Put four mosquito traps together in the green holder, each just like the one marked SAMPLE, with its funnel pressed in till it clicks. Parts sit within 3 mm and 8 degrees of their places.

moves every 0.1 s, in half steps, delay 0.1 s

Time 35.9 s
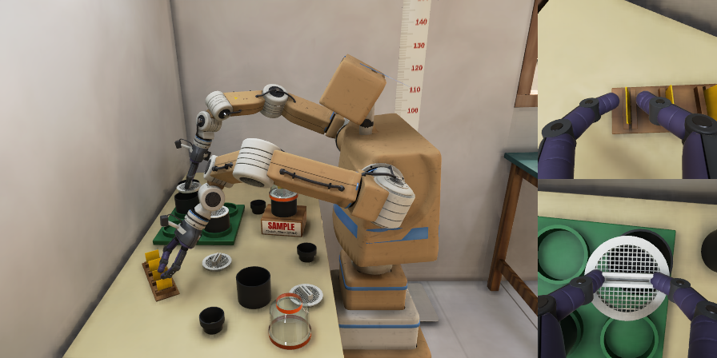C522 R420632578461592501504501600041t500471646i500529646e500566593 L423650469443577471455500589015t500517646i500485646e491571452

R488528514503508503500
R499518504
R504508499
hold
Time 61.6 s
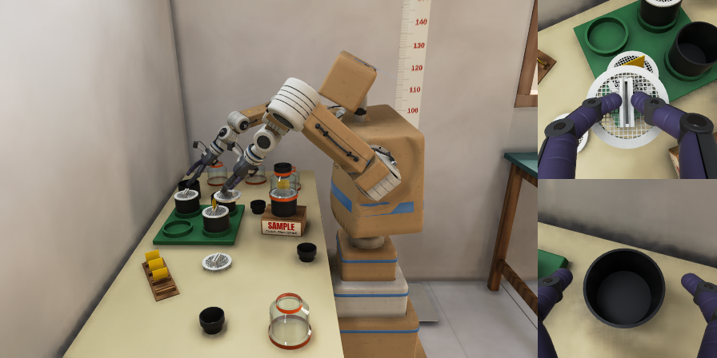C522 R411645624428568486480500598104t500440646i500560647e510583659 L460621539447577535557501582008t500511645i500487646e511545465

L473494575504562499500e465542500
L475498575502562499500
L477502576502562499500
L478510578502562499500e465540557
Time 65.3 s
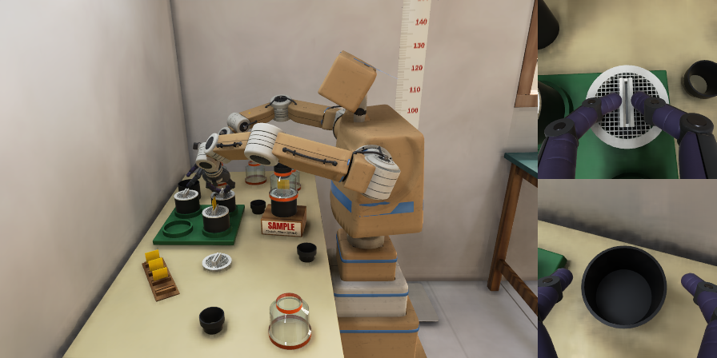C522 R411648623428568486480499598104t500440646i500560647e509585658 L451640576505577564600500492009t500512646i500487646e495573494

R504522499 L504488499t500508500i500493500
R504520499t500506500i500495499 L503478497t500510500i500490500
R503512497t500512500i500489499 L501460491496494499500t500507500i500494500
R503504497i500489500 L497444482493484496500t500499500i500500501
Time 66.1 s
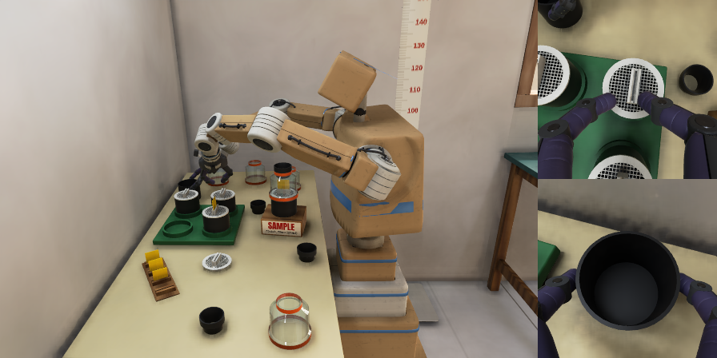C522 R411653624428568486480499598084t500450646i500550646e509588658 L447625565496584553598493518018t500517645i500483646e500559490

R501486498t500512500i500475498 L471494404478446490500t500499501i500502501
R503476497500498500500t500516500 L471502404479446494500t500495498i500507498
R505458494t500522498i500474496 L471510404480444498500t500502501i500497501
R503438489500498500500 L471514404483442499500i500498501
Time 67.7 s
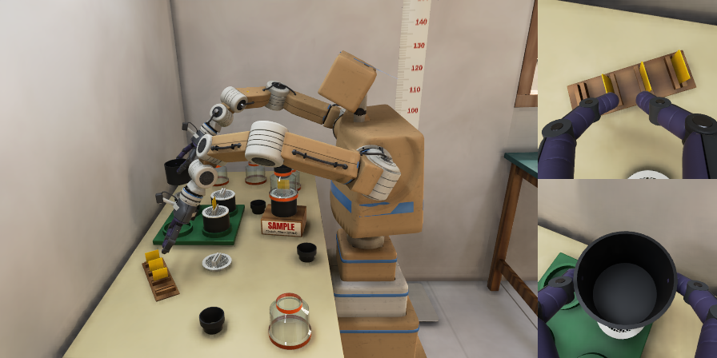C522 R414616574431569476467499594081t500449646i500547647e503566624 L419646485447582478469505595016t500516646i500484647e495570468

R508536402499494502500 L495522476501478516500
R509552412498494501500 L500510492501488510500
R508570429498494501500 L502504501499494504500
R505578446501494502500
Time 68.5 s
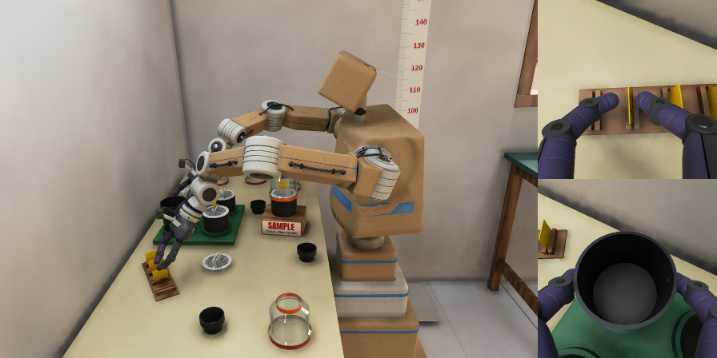C522 R415641546433569472460499592081t500449646i500547647e500582606 L417650480443577470455501589016t500516646i500484647e494573468

hold
R503500503
hold
hold
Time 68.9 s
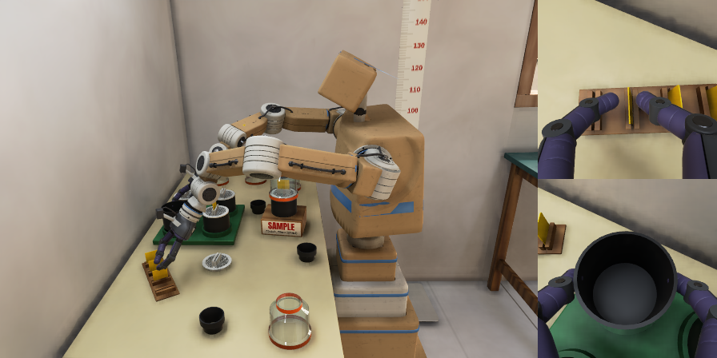C522 R415643546433568471460500591081t500449646i500547647e499583606 L417650480443577470455501589016t500516646i500484647e494573468

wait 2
R504496505 L503496503
R504496507 L504496505
hold
R505496503
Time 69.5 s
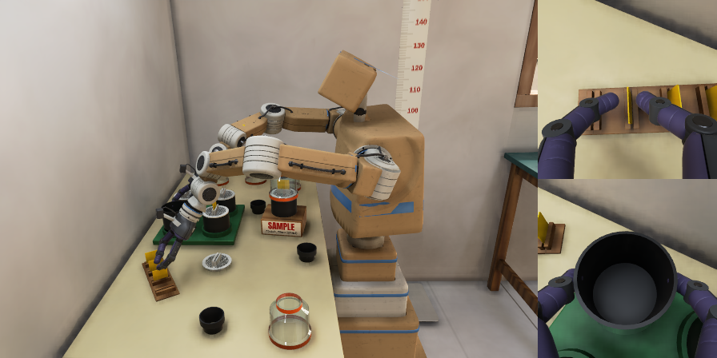C522 R415642547433568471460500591081t500449646i500547647e499582607 L417650480443577470455501589016t500516646i500484647e494573469

L502496501
hold
R503500503
R503504503
R505508503499500502500
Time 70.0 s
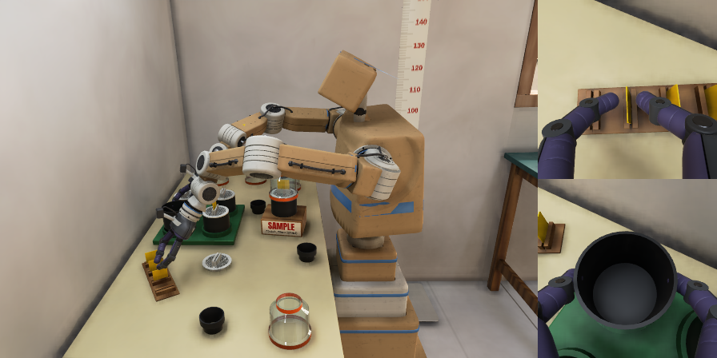C522 R415643547433568471460500591081t500449646i500547647e499583607 L417650480443577470455501589016t500516646i500484647e494573469

R504508501
R502508501
R503508503
R503508503
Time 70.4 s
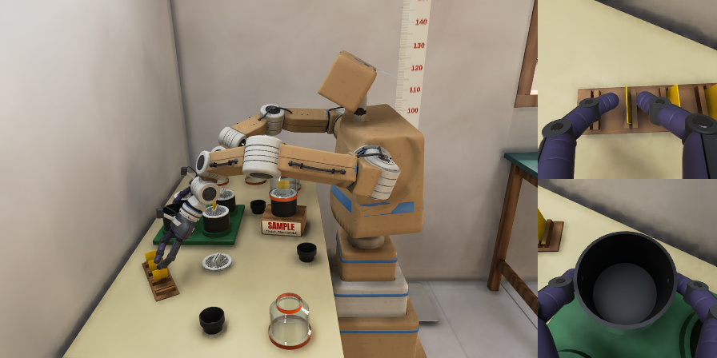C522 R415645547432568470460500591081t500449646i500547647e499584608 L417650480443577470455501589016t500516646i500484647e494573469

R503508503
R502506501
R502506501
R504506501
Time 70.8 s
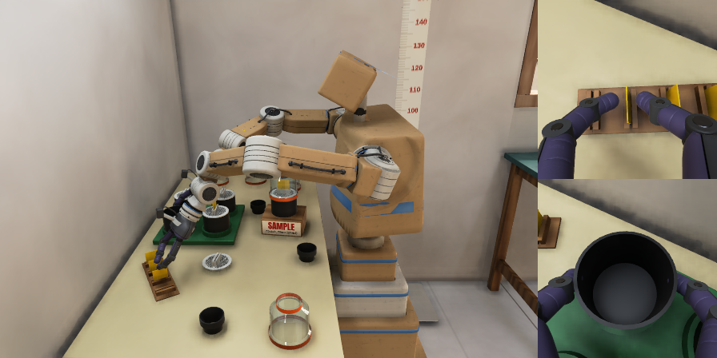C522 R415648547432568470460500591081t500449646i500547647e499586608 L417650480443577470455501589016t500516646i500484647e494573469

hold
Rt500519499
hold
hold
R503500503t500511500i500483499 L502506501501500502500
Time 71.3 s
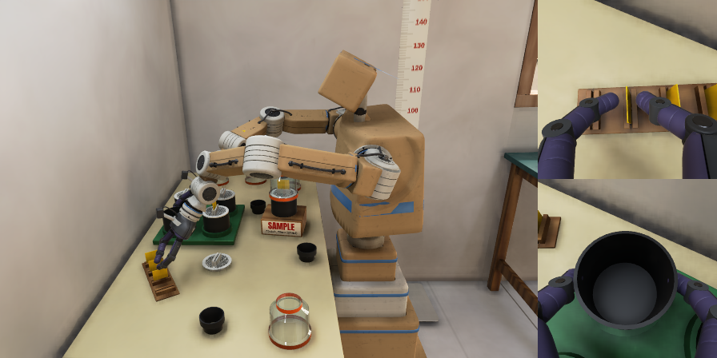C522 R415648547432567470460500591081t500449646i500547647e499586608 L417650480443577470455501589016t500516646i500484647e494573469

Rt500502500i500497500 L502518501502500501500
R505498503t500498500i500502500 L502526501
R505496503t500496500i500504500 L502528501t500496500i500505500
R503488503t500493500i500508500 L504520501
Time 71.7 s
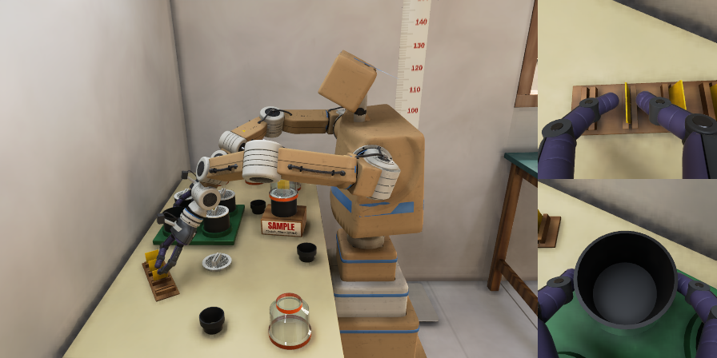C522 R415648547432568470460500591086t500447646i500549647e499586608 L417656480443577471455500589014t500516646i500485647e493577469

R503478503t500489500i500513500 Lt500496500i500505500
R507460508499502498500t500493500i500509500 Lt500496500i500505500
R512446517501504496500t500499500i500503500 L502494501t500496500i500505500
R525442542500504494500t500501500i500502500 Lt500496500i500505500
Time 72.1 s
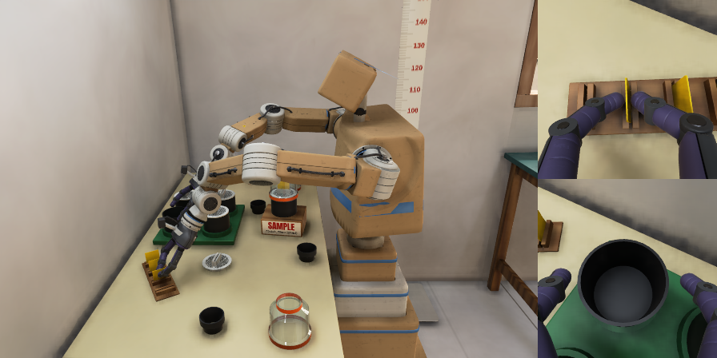C522 R416642548433568471460500592105t500438646i500560647e499583609 L417657480443577471455500589004t500511646i500490647e493578468

R539444567500506492500 L502492501t500496500i500505500
R547454584501508489500t500499500 L503486503t500499500i500502499
R551464591503508489500 L503476503t500496498i500508496
R551474591501508489500 L507460508500510500500t500491495i500515492
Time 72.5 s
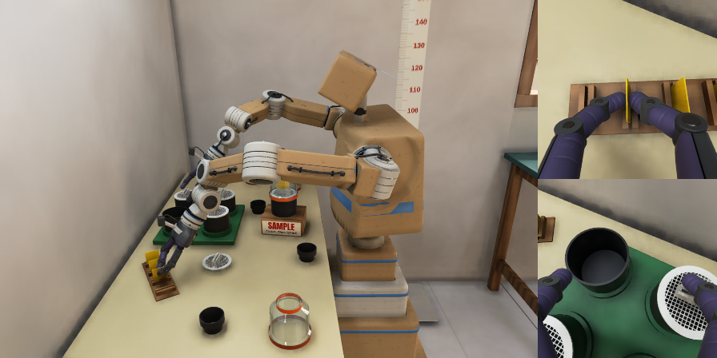C522 R424632562435572475465502594106t500439646i500561647e500573622 L417656480443577471455500589000t500509646i500493647e493577468

R551480593501508489500 L512446519500524500500t500488494i500519490
R553484593503508489500 L519438542500538500500
R554486594502510487500 L528434565500550500500
R554490594502510487500 L532436578500556500500
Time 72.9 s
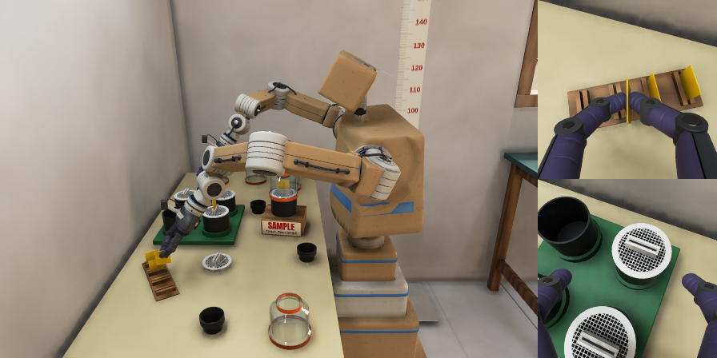C522 R436628585440577480472503596106t500439646i500561647e507567644 L421642490437576487480500598000t500508645i500494646e498567461

R551492593503508489500 L534442584500556500500
R552494595503510489500 L535446588502558499500t500488494
R554496594503510489500 L534450590502558499500
R553498593503508489500e548498561 L534454590500558500500e510482499
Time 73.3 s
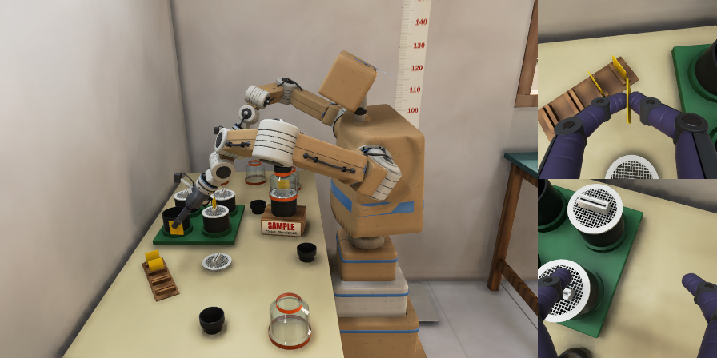C522 R447627606444582485479504598106t500439646i500561647e516566660 L428631509437576515522500597000t500507645i500494646e502561457

R551500593503510489500e551500558 L534456590500558500500e508484506
R554502594503510491500e552506555 L535458594501560498500e502490512
R553502593503510491500e555504550 L535462594501558498500
R551504591503510489500e558502547 L533466595502558499500
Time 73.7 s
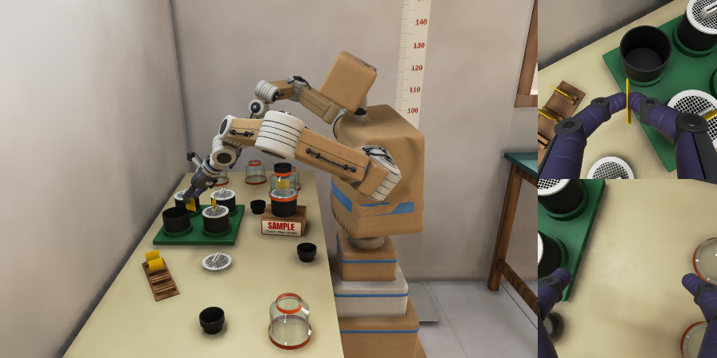C522 R456627623448585489485503599106t500439646i500561647e525566670 L434624527447577536557500582000t500507645i500494646e504558458

R551506593503510491500e561502542 L534470596502560499500
R553508591503510491500e560506538 L533474595502558499500
R552512589503510491500e554516534 L535480596502558499500
R550516589503510491500e554522532 L536488598502560499500
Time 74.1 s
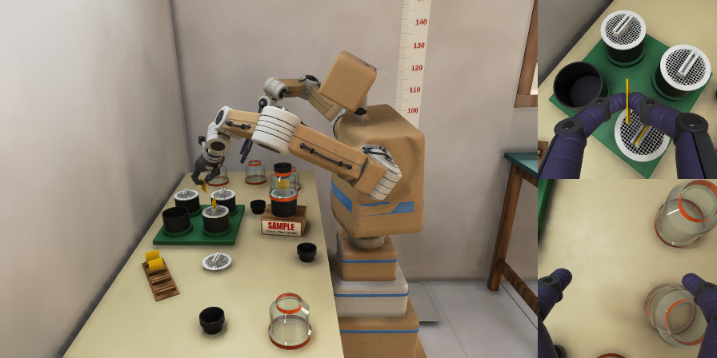C522 R469630647454588495493502600106t500439646i500561647e543569683 L442617552471577557589500545000t500507645i500494646e501557469

R548520584503510491500e550522527 L534496596502558499500
R540524569504508493500 L532514591502554499500e489522593
R531526553505506494500 L529532583502552501500e491532595
R519522530503506495500 L521544554501540502500
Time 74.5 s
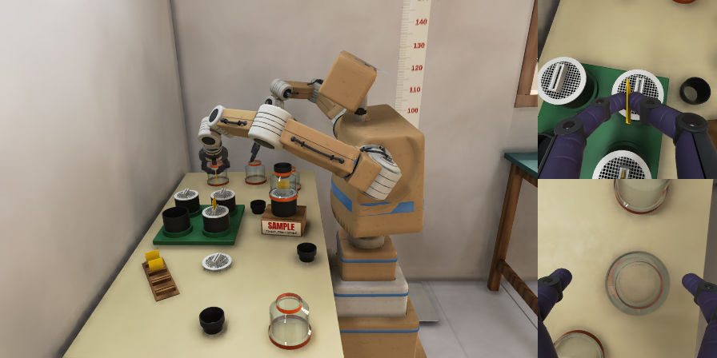C522 R477636663458591499499501600106t500439646i500561647e552575688 L449621573497577564600499505000t500507645i500494646e498561488

R510516512503504497500 L513548528502524499500
R504508501 L506534506502512499500
L504520499
R504496499 L502506499
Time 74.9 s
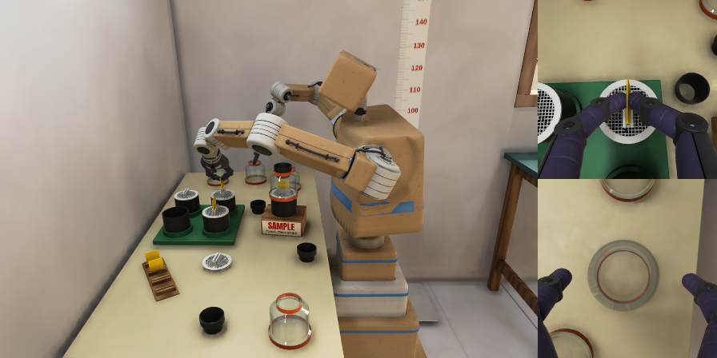C522 R478639664459591501501499600106t500439646i500561647e553576688 L451629577506577564600499492000t500507645i500494646e497568494

hold
hold
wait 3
R501496496 L503498495
R500496492 L504498493
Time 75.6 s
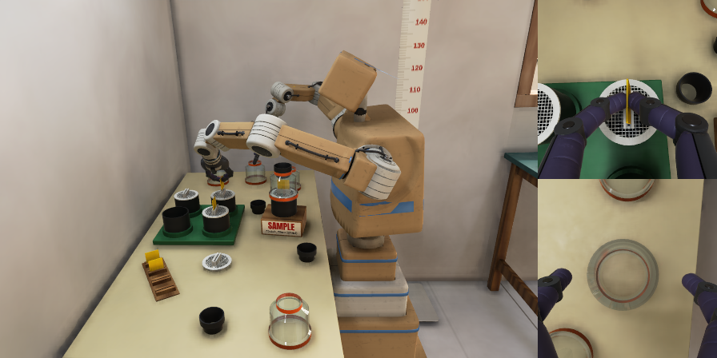C522 R478639665459591501501499600106t500439646i500561647e553576688 L451629577505577564600499493000t500507645i500494646e497568494

hold
hold
hold
hold
L501500498501498504500
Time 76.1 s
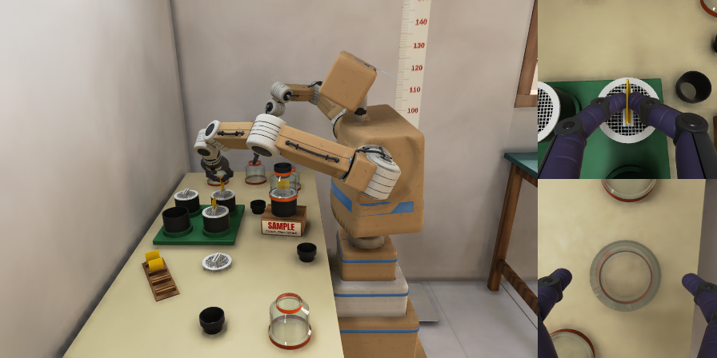C522 R478639664459591501501499600106t500439646i500561647e552576688 L451629576505577564600499493000t500507645i500494646e496568493

L502504499500496508500
R503496497 L502506499
L501508498
L501510498
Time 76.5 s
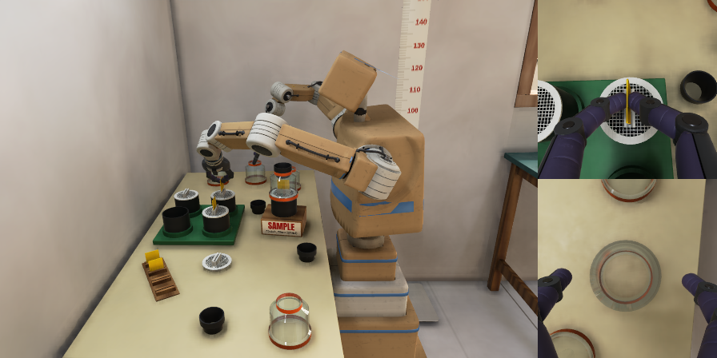C522 R478639664459591501501499600106t500439646i500561647e552576688 L451630577501577564600503494000t500507645i500494646e497567492

L503510497
L503508497
L503508497
L503506497
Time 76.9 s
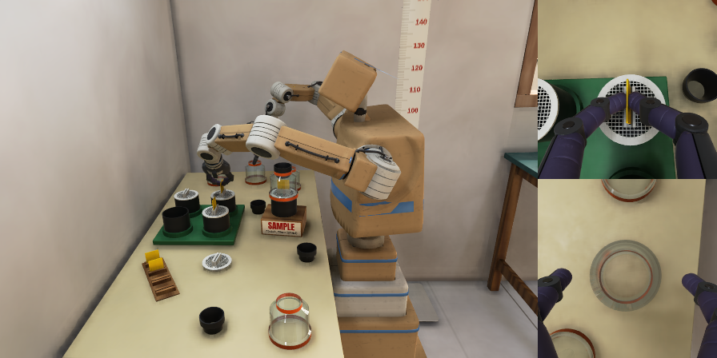C522 R478639664459591501501499600106t500439646i500561647e552576688 L450633576501577564600503494000t500507645i500494646e496569492

L501504498
hold
hold
R501498498 Lt500489495i500516492
